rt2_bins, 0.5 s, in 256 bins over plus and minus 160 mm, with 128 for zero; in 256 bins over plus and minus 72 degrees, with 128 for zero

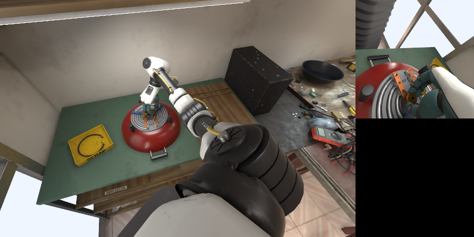R 471 -388 152, -1 0 -100, -1 100 0, 17, tips 16 30 124, 24 62 125, 6 63 125, -10 43 56, -22 42 51. Base. Head -51 51. Camera 41 -64 732, 40 -49 -78, -78 -63 0

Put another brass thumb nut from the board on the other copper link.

0 128 128 124 128 128 128 249 128 128 128 128 128 128 128 128 128 128 128 128 128 128 128 128 128 128 128 128
